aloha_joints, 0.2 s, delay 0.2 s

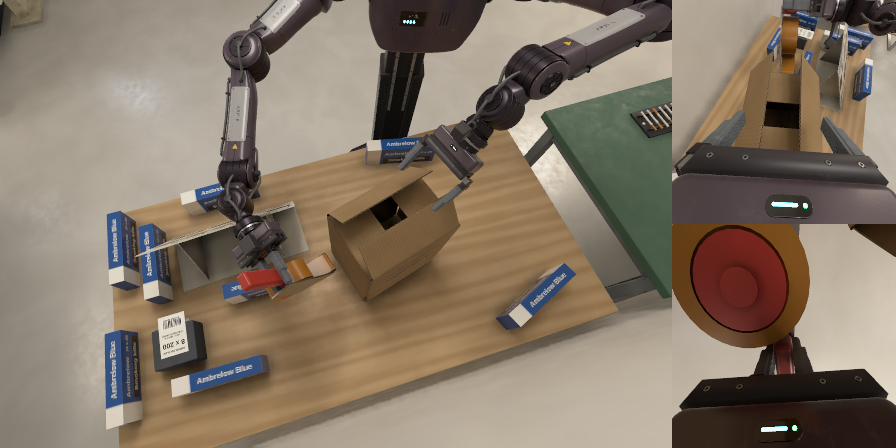R joints 69 48 -85 51 11 33 112, 797 -312 376, 81 58 -5, -49 72 48, 22. L joints 110 37 -103 103 -41 3 108, 580 -24 420, 41 -57 -71, -82 -58 0, 110. Torso joints 859. Base. Camera 947 -172 1069, -38 -4 -92, -5 100 -3
[1.914, 0.638, -1.800, 1.796, -0.718, 0.056, 1.878, 1.00, 1.206, 0.829, -1.478, 0.895, 0.190, 0.575, 1.947, 0.20, 0.859, 0.000, 0.000, 0.000]

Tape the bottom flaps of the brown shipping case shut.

[1.914, 0.638, -1.800, 1.799, -0.718, 0.053, 1.879, 1.00, 1.137, 0.737, -1.375, 0.734, 0.219, 0.666, 2.017, 0.00, 0.859, 0.000, 0.000, 0.000]
